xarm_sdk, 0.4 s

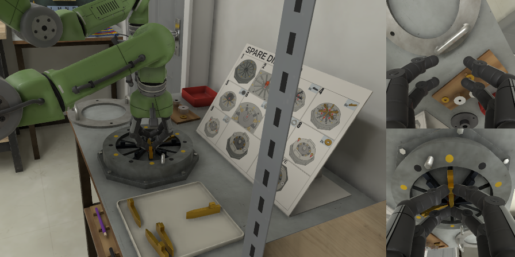R 401 18 83, 4 28 -96, -99 13 0, 2, tips 18 -8 146, 18 10 146, -18 5 145, -18 -5 145. L 437 371 109, 0 0 -100, 52 85 0, 34, tips 18 25 147, 18 -25 147, -18 -25 147, -18 25 147. Base. Camera 257 -685 472, 30 84 -44, 95 -31 6
right.set_servo_cartesian([401.5, 18.0, 82.7, -179.9, 16.6, -97.2])
right.set_gripper_position(11)
right.move_thumb(17.9, -7.9, 146.2)
right.move_index(18.4, 9.7, 146.4)
right.move_middle(-18.4, 5.0, 144.6)
right.move_ring(-18.4, -4.8, 144.7)
left.set_servo_cartesian([437.4, 371.0, 109.4, -179.9, -0.1, 148.7])
left.set_gripper_position(229)
left.move_thumb(18.1, 25.1, 146.8)
left.move_index(18.4, -24.8, 146.7)
left.move_middle(-18.4, -25.0, 146.7)
left.move_ring(-18.4, 24.7, 146.7)
base.move(0.0, 0.0, 0.0)

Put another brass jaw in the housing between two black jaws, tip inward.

right.set_servo_cartesian([402.5, 17.3, 70.7, -180.3, 16.1, -97.7])
right.set_gripper_position(2)
right.move_thumb(18.0, 14.4, 133.7)
right.move_index(18.4, -22.7, 126.9)
right.move_middle(-18.4, -22.6, 127.6)
right.move_ring(-18.4, 22.7, 127.6)
left.set_servo_cartesian([437.3, 370.8, 109.5, -179.9, -0.1, 148.7])
left.set_gripper_position(227)
left.move_thumb(18.1, 25.2, 146.8)
left.move_index(18.4, -24.9, 147.0)
left.move_middle(-18.4, -25.7, 146.4)
left.move_ring(-18.4, 24.6, 146.4)
base.move(0.2, 0.1, 0.0)
